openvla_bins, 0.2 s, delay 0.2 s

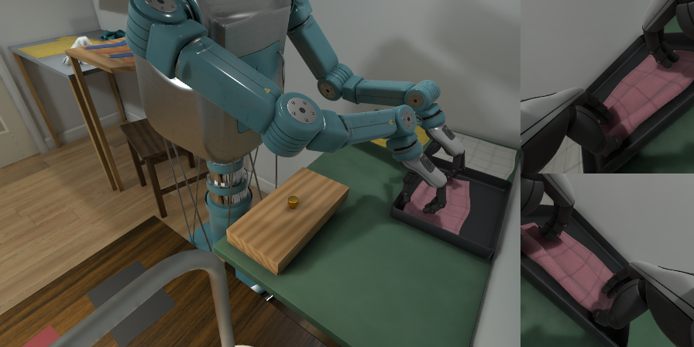R 396 72 768, 0 80 61, 79 37 -49, 33, tips 15 23 124, 21 71 126, 4 70 125. L 502 -4 867, 1 80 60, -77 -38 51, 33, tips 15 -23 125, 21 -70 126, 4 -71 125. Base. Camera 552, -1 -80 -60

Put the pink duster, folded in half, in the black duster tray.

128 130 129 128 128 128 88 128 128 128 128 128 128 128 128 128 128 131 130 128 128 128 87 128 128 128 128 128 128 128 128 128 128 128 128
